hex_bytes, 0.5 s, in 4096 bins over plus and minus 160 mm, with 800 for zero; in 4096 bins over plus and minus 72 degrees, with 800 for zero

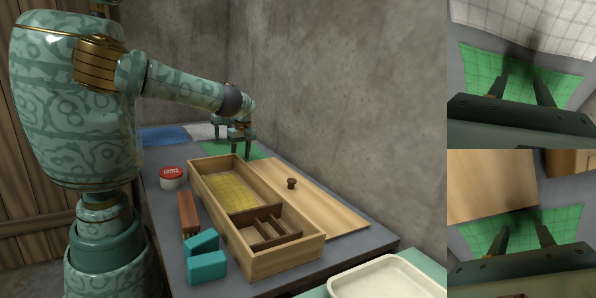R 85 439 967, 0 100 0, -92 0 -39, 50. L 11 435 1162, 2 100 -1, 92 -1 40, 50. Base. Camera 1263, 1 39 92, 100 -3 0

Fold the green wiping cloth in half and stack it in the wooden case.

7FC7F78338008008008C480C80382A8008008008C7800800800
